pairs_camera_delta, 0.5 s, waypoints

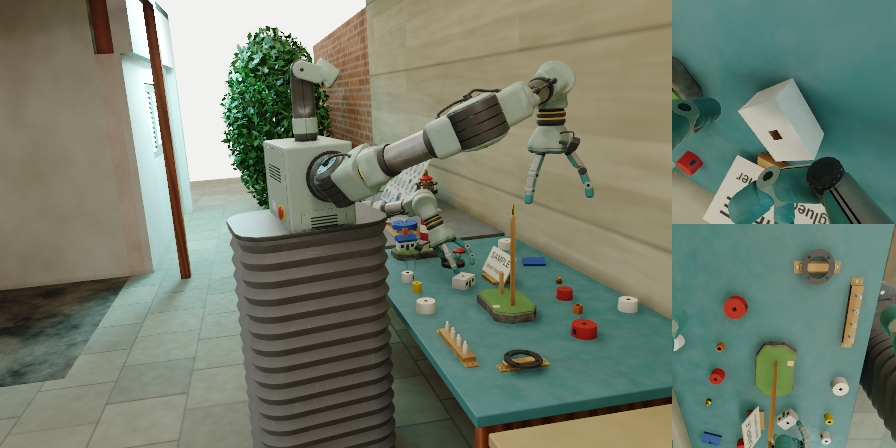R 479 -72 1242, 7 97 23, -93 -2 36, 142, tips 0 -82 147, 71 41 147, -71 41 147. L 391 144 1795, 43 90 -10, -63 38 67, 79, tips 0 -26 106, 51 -29 147, -51 -29 147. Base. Camera 643, -7 -97 -23

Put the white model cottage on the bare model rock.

R: position x=+0 y=+0 z=+0 | L: position x=+2 y=+36 z=+11 grip=-1 thumb thumb_x=+0 thumb_y=+1 thumb_z=-3 index index_x=+0 index_y=+0 index_z=+0 middle middle_x=+0 middle_y=+0 middle_z=+0
